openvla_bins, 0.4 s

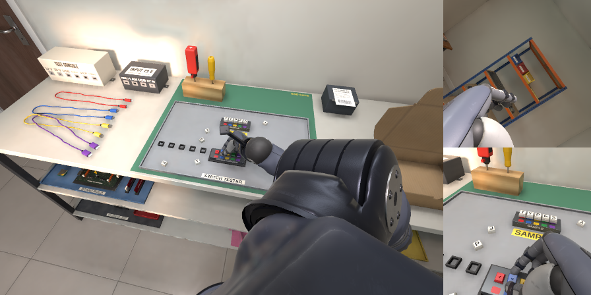R 9 10 757, -53 44 72, 25 -73 63, 2, tips 15 34 125, 16 58 126, 6 44 68, -10 41 61, -21 40 55. L -600 42 74, -61 -68 40, 79 -46 42, 96, tips 15 12 123, 21 -106 124, 4 -106 125, -13 -107 122, -28 -104 102. Base. Head -52 50. Camera 1480, 0 -64 -77

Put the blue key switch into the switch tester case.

128 130 131 125 129 129 13 128 121 130 127 134 129 128 128 128 128 128 128 128 128 128 128 128 128 128 128 128 255 128 128 128 128 128 128 128 128 128 128 128 128 128 128 128 128 128 128 128 128
